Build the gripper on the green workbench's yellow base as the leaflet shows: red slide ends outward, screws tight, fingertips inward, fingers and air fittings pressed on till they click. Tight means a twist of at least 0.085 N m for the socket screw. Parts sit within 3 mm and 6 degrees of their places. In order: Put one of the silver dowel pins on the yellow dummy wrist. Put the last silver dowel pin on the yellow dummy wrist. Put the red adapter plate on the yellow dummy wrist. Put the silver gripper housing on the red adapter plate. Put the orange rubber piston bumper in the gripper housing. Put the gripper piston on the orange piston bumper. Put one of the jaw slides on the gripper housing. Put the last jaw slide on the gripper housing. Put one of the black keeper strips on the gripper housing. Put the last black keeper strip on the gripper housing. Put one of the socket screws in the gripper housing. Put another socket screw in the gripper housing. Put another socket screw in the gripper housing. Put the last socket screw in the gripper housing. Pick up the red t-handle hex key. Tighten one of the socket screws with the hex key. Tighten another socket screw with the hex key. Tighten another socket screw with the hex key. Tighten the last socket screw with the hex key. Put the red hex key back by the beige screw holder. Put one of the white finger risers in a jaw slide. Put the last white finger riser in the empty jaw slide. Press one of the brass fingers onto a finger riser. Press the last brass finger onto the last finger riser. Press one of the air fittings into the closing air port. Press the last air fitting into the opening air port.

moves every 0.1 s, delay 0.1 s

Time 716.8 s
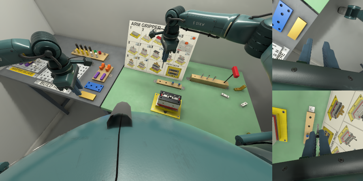C555 R540600372501600501489499599009e586537314 L438599314500600500513500401024e379535270 E494555

R501501501
hold
hold
hold
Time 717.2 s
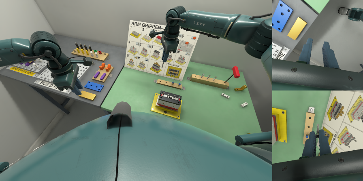C556 R540600372500600501489499599009e587537313 L438599314500600500513500401024e379535269 E494555

hold
R505496484500488500500
R510491467500475500500
R515489456500467500500
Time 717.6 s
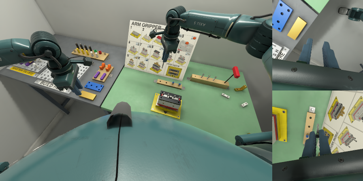C556 R541600369500600501482499598009e589536312 L438599314500600500513500401024e379535269 E494555

R516491452499463500500
R516494450499460500500
R516497449499460500500
R517499448499460500500
